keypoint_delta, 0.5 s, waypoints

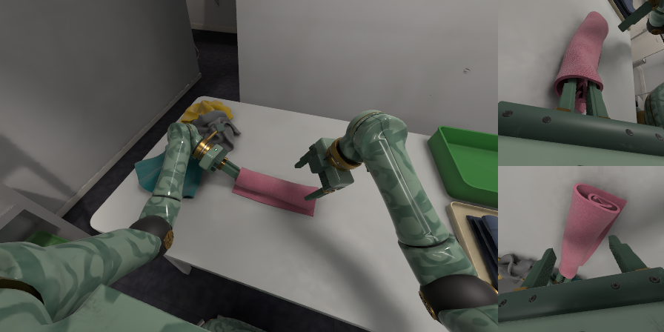R 148 423 304, -36 91 18, 18 26 -95, 82. L -24 477 360, 82 44 -36, -11 -51 -86, 15. Base. Head 18 50. Camera 514, 0 77 64, 100 0 0

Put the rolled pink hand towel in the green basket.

R449507520551525498490494475 L500500500500502504500498496 E500500
